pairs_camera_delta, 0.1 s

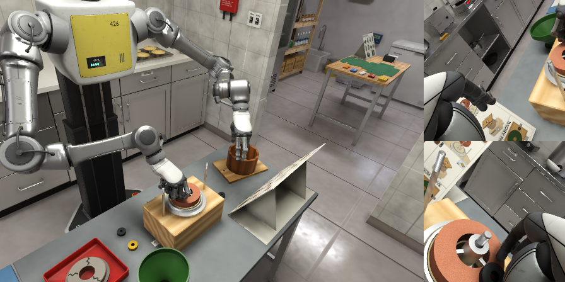R -132 189 939, -9 82 56, 85 36 -38, 28, tips 15 20 122, 17 82 123, 7 47 81, -11 43 71. L 93 30 1053, -10 83 55, -20 -56 80, 104, tips 9 10 133, 26 -113 135, 7 -113 135, -11 -43 72. Base. Camera 865, 10 -83 -56

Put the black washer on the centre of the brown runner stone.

R: position x=+0 y=+2 z=+2 rotation rx=-1.4 ry=+1.5 rz=-1.5 grip=-1 thumb thumb_x=+0 thumb_y=-1 thumb_z=+0 index index_x=+0 index_y=+0 index_z=+0 middle middle_x=+0 middle_y=-1 middle_z=-1 ring ring_x=+0 ring_y=+0 ring_z=+0 | L: position x=+0 y=+0 z=+0 rotation rx=+0.1 ry=+0.0 rz=+0.0 thumb thumb_x=+0 thumb_y=+1 thumb_z=+0 index index_x=+0 index_y=+0 index_z=+0 middle middle_x=+0 middle_y=+0 middle_z=+0 ring ring_x=+0 ring_y=+0 ring_z=+0 | base forward=+0 left=+0 turn_left=+0.0
